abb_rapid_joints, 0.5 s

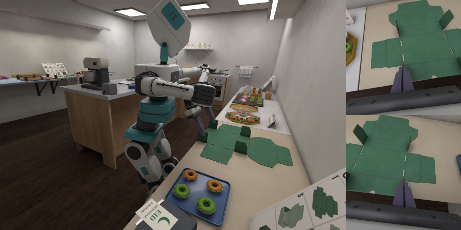R joints 90 23 -105 138 56 -100 131, 356 -103 878, 49 -13 -86, -26 -97 0, 3. L joints 102 42 -117 137 50 -68 91, 414 115 878, 48 -14 -87, -26 -96 0, 3. Torso joints 339. Base. Camera 374 -955 1290, -22 91 -34, 97 25 4
T_ROB_R: MoveAbsJ [89.9,22.6,-105.2,138.0,55.8,-100.1,131.2], vmax, fine, tool0;
T_ROB_R: g_MoveTo 2.5;
T_ROB_L: MoveAbsJ [101.7,41.5,-116.8,136.5,50.2,-67.6,90.8], vmax, fine, tool0;
T_ROB_L: g_MoveTo 2.5;
Set_torso [339.0];
Set_base [0.0,0.0,0.0];

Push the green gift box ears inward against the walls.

T_ROB_R: MoveAbsJ [90.1,32.3,-96.8,128.4,73.5,-89.6,112.1], vmax, fine, tool0;
T_ROB_R: g_MoveTo 0.0;
T_ROB_L: MoveAbsJ [105.0,36.3,-113.1,120.6,79.8,-66.7,71.0], vmax, fine, tool0;
T_ROB_L: g_MoveTo 0.0;
